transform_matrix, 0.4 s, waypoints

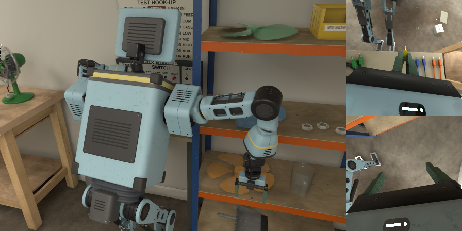R 104 -546 713, 0 -1 -100, 0 -100 1, 110. L 342 214 928, -66 7 -75, 9 100 1, 11. Base. Camera -915 -597 1611, 83 34 -44, 37 -93 -3
right matrix: 1.000 0.005 -0.004 0.104 0.005 -1.000 -0.012 -0.546 -0.004 0.012 -1.000 0.713; gripper: 0.110
left matrix: -0.746 0.091 -0.659 0.342 0.062 0.996 0.068 0.214 0.663 0.010 -0.749 0.928; gripper: 0.011
base: 0.000 0.000 0.000

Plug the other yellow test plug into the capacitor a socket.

right matrix: 1.000 0.005 -0.004 0.104 0.005 -1.000 -0.011 -0.545 -0.004 0.011 -1.000 0.713
left matrix: -0.598 -0.589 -0.543 0.364 -0.446 0.808 -0.385 0.156 0.666 0.012 -0.746 0.959; gripper: 0.000
